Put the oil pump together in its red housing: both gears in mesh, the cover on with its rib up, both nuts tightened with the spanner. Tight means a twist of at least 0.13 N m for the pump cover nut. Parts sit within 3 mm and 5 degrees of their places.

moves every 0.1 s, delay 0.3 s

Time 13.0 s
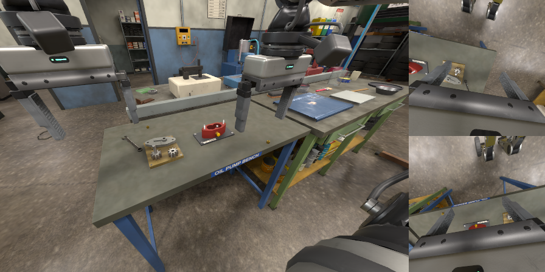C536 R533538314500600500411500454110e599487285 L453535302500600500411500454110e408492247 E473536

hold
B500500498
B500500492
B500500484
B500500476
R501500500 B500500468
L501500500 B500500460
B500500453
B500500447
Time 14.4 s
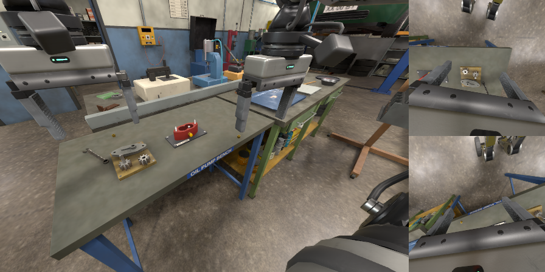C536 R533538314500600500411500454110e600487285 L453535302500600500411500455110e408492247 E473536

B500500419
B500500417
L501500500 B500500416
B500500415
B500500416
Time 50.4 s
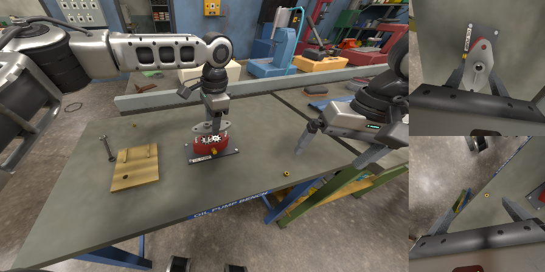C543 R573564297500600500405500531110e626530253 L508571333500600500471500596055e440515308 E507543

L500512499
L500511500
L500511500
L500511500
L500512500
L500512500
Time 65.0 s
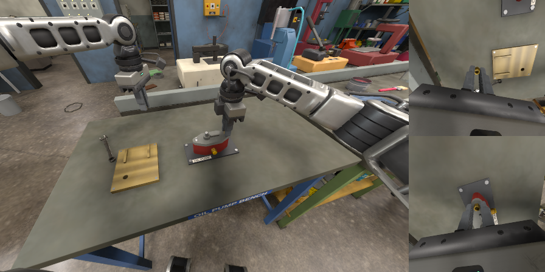C543 R520579337500600500533500405018e577539295 L449564352500600500492500400011e406510295 E507543

R500500500500445500500
R500500500500445500500
R500500500500445500500
R500500500500445500500
R500500500500445501500
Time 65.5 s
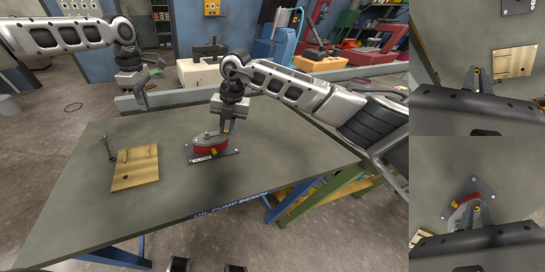C543 R520579337500600500597500477018e577537295 L449564352500600500492500400011e406510295 E507543

R500500500500445501500
R500500500500445500500
R500500500500445500500
R500500500500445500500
R500500500500445500500
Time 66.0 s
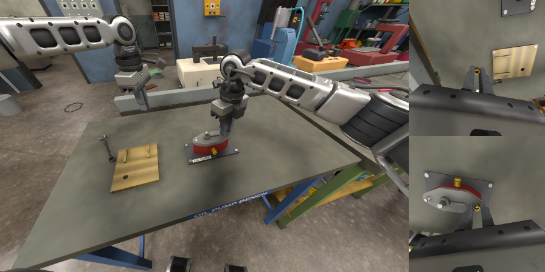C543 R520580337500600500564500577018e578535295 L449564352500600500492500400011e406510295 E507543

R500500500500445500500
R500500500500445500500
R500500500500445500500
R500500500500445500500
R500500500500446500500
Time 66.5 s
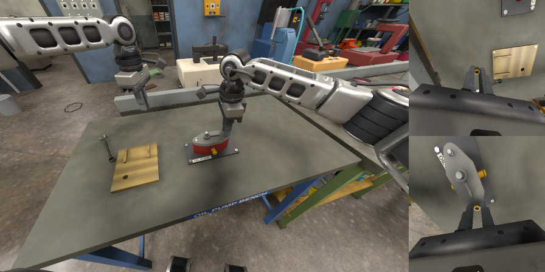C543 R520580337500600500479500598018e578534295 L449564352500600500492500400011e406510295 E507543

R500500500500446500500
R500500500500445500500
R500500500500445500500
R500500500500457500500
R500500500500478500500
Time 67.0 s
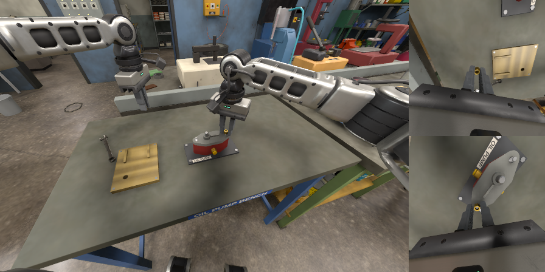C543 R520580337500600500406500535018e578533295 L449564352500600500492500400011e406510295 E507543

hold
hold
R500500500500501500482
hold
hold
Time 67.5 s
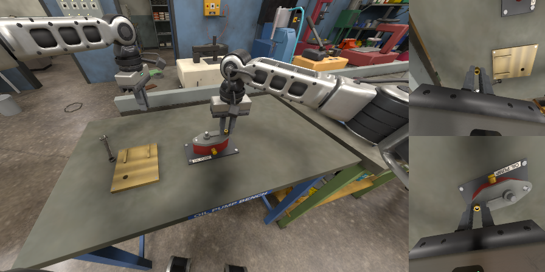C543 R520580337500600500401500486018e579532295 L449564352500600500492500400011e406510295 E507543

hold
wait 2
R500500500500522500500
R500500500500544500500
R500500500500554500500
R500500500500555500500
